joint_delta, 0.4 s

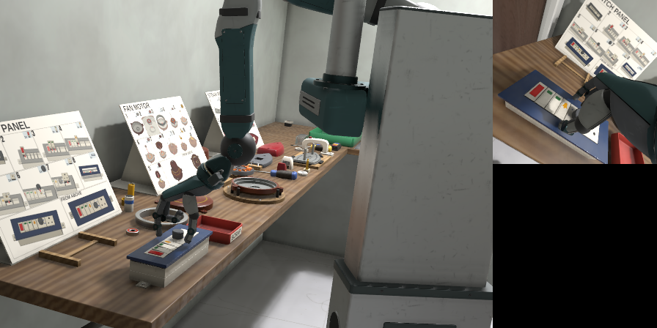R joints -75 68 118 -44 13, 155 437 73, -12 6 -99, 43 90 0, 35, tips 15 12 125, 16 80 125, 6 44 74. Torso joints 860. Base. Camera -1019 438 504, 97 -12 -22, -10 -99 10

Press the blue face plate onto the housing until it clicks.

R500504497499500506t500496500i500505500m500500501 B500500500
